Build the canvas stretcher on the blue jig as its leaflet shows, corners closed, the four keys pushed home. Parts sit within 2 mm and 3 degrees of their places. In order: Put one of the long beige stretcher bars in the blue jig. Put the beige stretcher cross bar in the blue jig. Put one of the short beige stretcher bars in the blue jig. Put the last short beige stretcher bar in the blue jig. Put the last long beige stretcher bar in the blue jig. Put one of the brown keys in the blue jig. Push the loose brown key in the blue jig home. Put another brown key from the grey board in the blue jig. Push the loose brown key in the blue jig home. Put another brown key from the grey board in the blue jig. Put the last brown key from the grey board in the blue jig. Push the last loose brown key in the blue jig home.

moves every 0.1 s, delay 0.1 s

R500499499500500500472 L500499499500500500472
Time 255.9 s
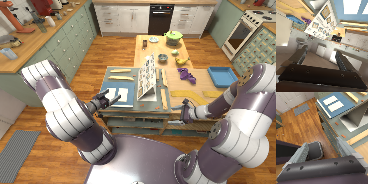C554 R555661318436573522536503593094e584551291 L465646352557529577418515555094e432560306

L496501499498498500500
L490503499495494501500
L485505499492491502500
L481507499489488502500
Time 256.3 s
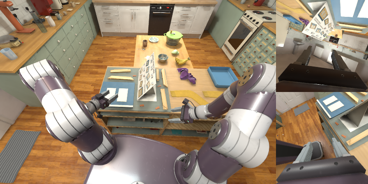C554 R555661318436573522536504593066e584551291 L462647352552534578415517550066e432559305

L479509499487487502500
L479509498487486502500
L480508498488486502500
L480508497487486501500
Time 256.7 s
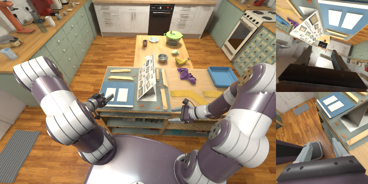C554 R555661318436573522536504593066e584551291 L453651351535550579407522528066e434554302

L481508497487486501500
L483509496487486500500
L483508496488486500500
L484507495488486499500
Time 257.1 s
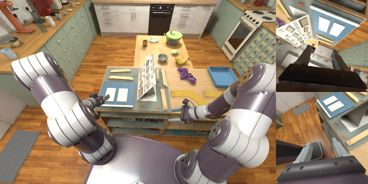C554 R555661318436573522536504593066e584551291 L444656350519565574403525503066e438550300

L485507494488485499500
L486508494488485499500
L488508494488486498500
L489507494488486497500
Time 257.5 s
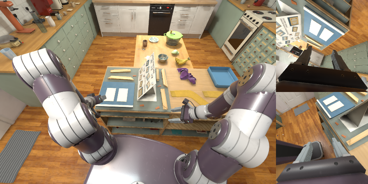C554 R555661318436573522536504593066e584551291 L438659348505577563406525478066e442547300

L490507493488485497500
L491506492489485497500
L492506492490486496500
L492506492490486495500
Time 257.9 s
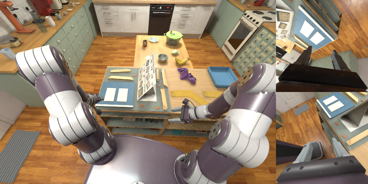C554 R555661318436573522536504593066e584551291 L434663345497587549415524453066e444546301

L493506492490485495500
L495506491490485495500
L496506491491485494500
L497506491491485494500
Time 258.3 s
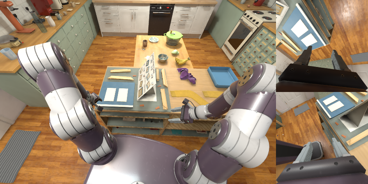C554 R555661318436573522536504593066e584551291 L431666342495594534430521432066e443545304

L498506490492485493500
L500505490493485493500
L501505491493485493500
L501505491494486493500
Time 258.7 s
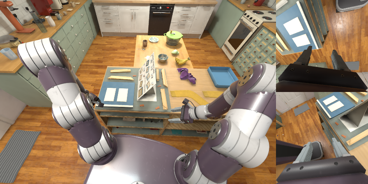C554 R555661318436573522536504593066e584551291 L431669338499598521450518415066e440545309

L502504491494485492500
Re500500500 L504504490494485491500e493504503
L504504490495484491500e496506497
L506505486495483491500
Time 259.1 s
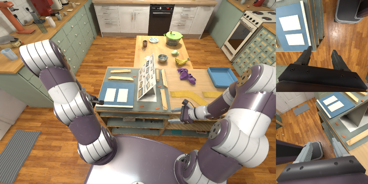C554 R555662318436573522536504593066e585551292 L432672335507599513472515405066e437547312

L507503488496484491500
L509504489497484491500
L510504490497484491500
L510504490498484491500
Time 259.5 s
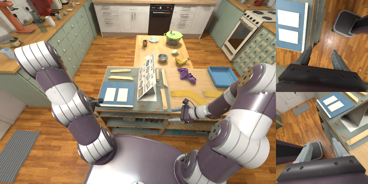C554 R555661318436573522536504593066e584551291 L435673330517598511499511401066e434549311

L510504489499484491500
L510503488499484491500
L510503489500484491500e489506496
L511504490501484491500
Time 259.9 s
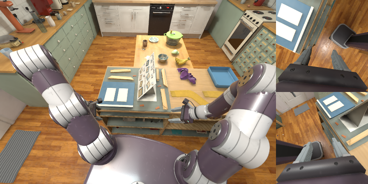C554 R555661318436573522536504593066e584551291 L440675326528595514525507403066e429551310

L511504490501484491500
L510503490502484491500
L510503490503484491500
L510503490503485491500
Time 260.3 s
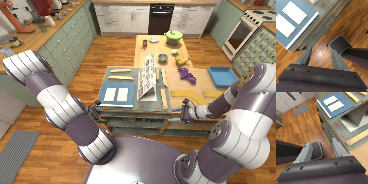C554 R555660318436573522536504593066e584551290 L444676322536590524549504413066e423554309

L510503491503485492500
L509503491504485493500
L507502492504488494500
L505501494503492495500
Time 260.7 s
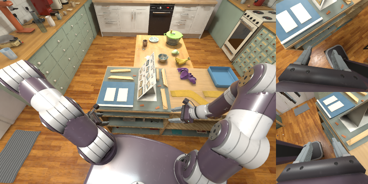C554 R555660318436573522536504593066e584551290 L448678319539584538568501427066e414561305

L504500496501495497500
hold
hold
Le511498492
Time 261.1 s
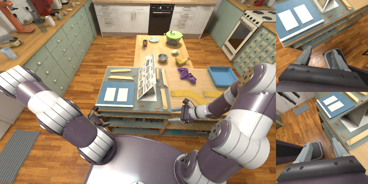C554 R555660318436573522536504593066e584551290 L449678318539582541573500431066e411564303

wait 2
R501499498 L501499498
Le511498491
Le511498491
Le511497491
Le511497491
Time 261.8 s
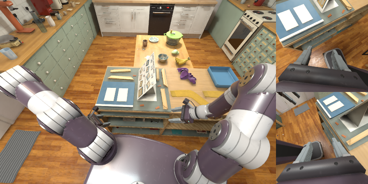C554 R555660318436573522536504593066e584550290 L449678317539582541573500431066e411564303

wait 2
B500500501
B501500506
B501500514
B502500522
B503500529
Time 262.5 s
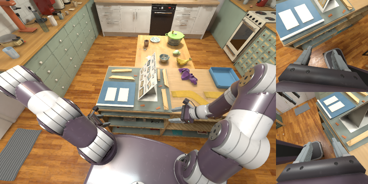C554 R555660318436573522536504593066e584550290 L449678317539582541573500431066e411564303

B504500536
B504500543
B505500549
B506500555
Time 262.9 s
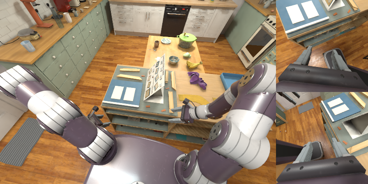C554 R555660318436573522536504593066e584550290 L449678317539582541573500431066e411564303

B506500561
B506501566
B507501570
L500500499 B507500574
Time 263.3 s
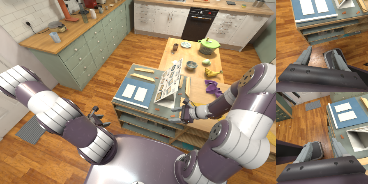C554 R555660318436573522536504593066e584550290 L449678317539582541573500431066e410564303

B507500576
B508501579
B508501580
B508500581
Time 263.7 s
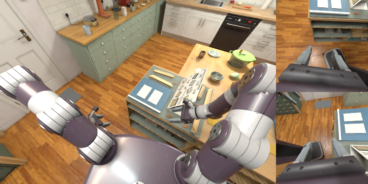C554 R555660318436573522536504593066e584550290 L449678317539582541573500431066e410564303

B508500581
B508500582
B508501580
B508501578
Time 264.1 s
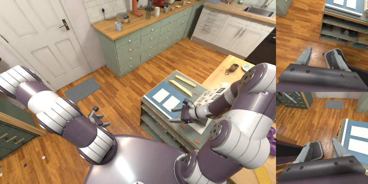C554 R555660318436573522536504593066e584550290 L449678317539582541573500431066e411564303

B508500576
B507500572
B506500568
B506500562
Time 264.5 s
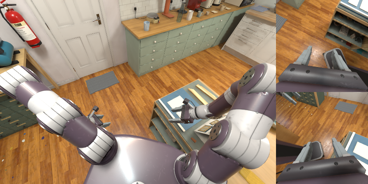C554 R555660318436573522536504593066e584550290 L449678317539582541573500431066e411564303

B506500558
B505501552
B504501546
B504500540
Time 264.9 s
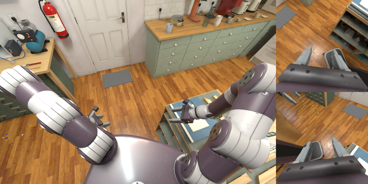C554 R555660318436573522536504593066e584550290 L449678317539582541573500431066e410564303

R500499498 B504500532
B503500525
B501500518
B501500510
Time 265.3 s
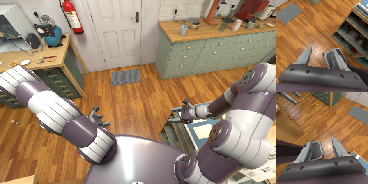C554 R555660318436573522536504593066e584550290 L449678317539582541573500431066e411564303

B501499506
B501496512
B503491526
B506486542
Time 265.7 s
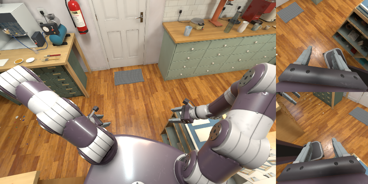C554 R556660318436573522536503593066e584550290 L450678317539582541573500431066e411564303

B508482554
B509479562
B509477567
B509477569
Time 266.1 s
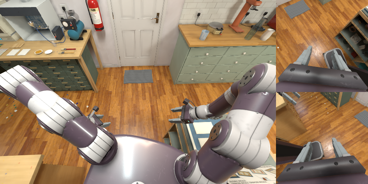C554 R555660318436573522536504593066e584550290 L450678317539582541573500431066e411564303

B509479565
B508481558
B506484546
B505489532
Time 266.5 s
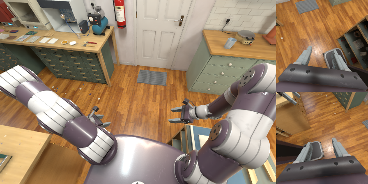C554 R555660318436573522536504593066e584550290 L449678317539582541573500431066e410564303

B503494517
hold
hold
hold
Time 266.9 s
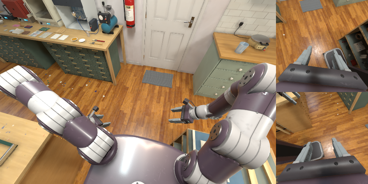C554 R555660318435573522536504593066e583550290 L449678317539582541573500431066e410564303

hold
hold
R503500498500501500500
R513504494500504499500
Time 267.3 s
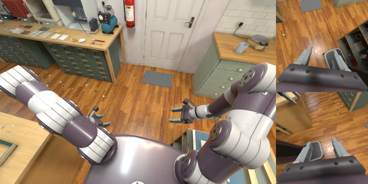C554 R555660318436573522536504593066e584550290 L450678317539582541573500431066e411564303

R526508490500507499500
R537512485499511499500
R545514482499514498500
R549515481499514497500
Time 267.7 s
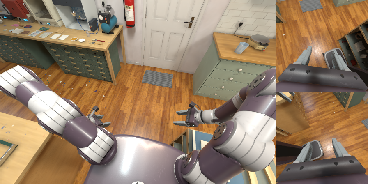C554 R566663314439574529546504589066e592553286 L450678317539582541573500431066e411564303

R549516481499514497500
R549516481498515497500
R549516480498515497500
R549516480498515498500
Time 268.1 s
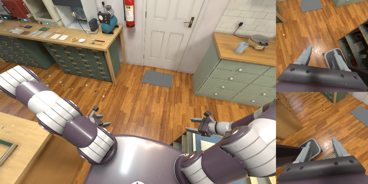C554 R587670306449576541565503576066e606558276 L449678317539582541573500431066e410564303

R549516481498515498500
R549516481498515497500
R549515480498515497500
R549515480497514498500
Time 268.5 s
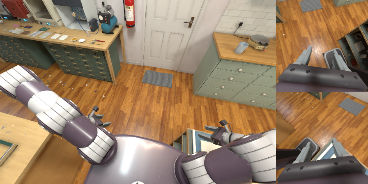C554 R608678298461578549581503559066e617564265 L449678317539582541573500431066e410564303

R550515480497515498500
R550515480498515497500
R549516480498515497500
R549516480497515498500
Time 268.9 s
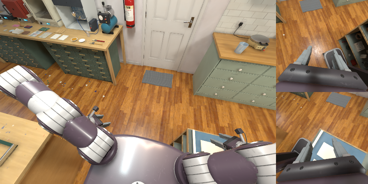C554 R629684289474580554592502540066e624571255 L449678317539582541573500431066e410564303

R549515480497515498500
R549514480498515498500
R549514480498515498500
R550515479497516498500
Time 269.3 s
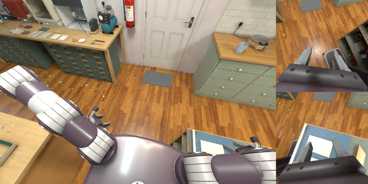C554 R651692280488583555598502519066e629580248 L449678317539582541573500431066e410564303

R549515479497515499500
R549515480498515499500
R549514480498515498500
R547513480497515498500
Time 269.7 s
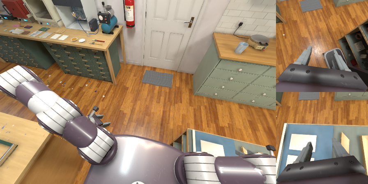C554 R672699271500584553600502496066e633592242 L449678318539582541573500431066e410564303

R543513481497514499500
R533510486498511499500
R523506491499508498500
R514503495
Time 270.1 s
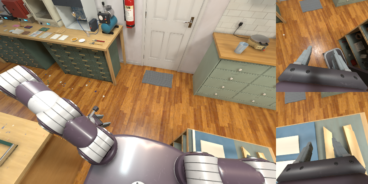C554 R690705263510586549597502477066e635605239 L449678318539582541573500431066e410564303

R507501497499502499500
hold
R500499500
hold
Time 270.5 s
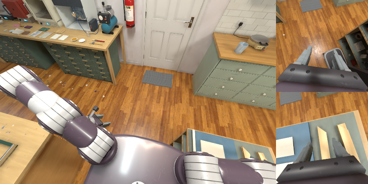C554 R694706262513587548596500473066e636609239 L449678318539582541573500431066e410564303

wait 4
R498499501
hold
R499499501
hold
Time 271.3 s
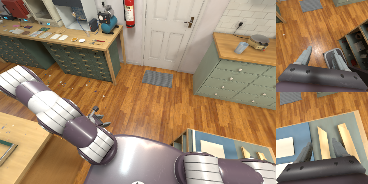C554 R694706262513587548596500473066e636608239 L449678318539582541573500431066e410564303

hold
R500508499500501500496
R500518497
R499525496500501500500
R500525497
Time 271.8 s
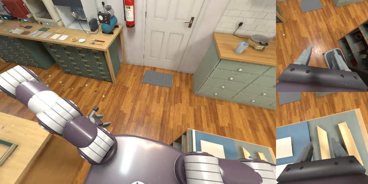C554 R694710261513587548596500472062e636613239 L449678318539582541573500431066e410564303

R500523498
R500520499500501499500
R500514499
R500509500
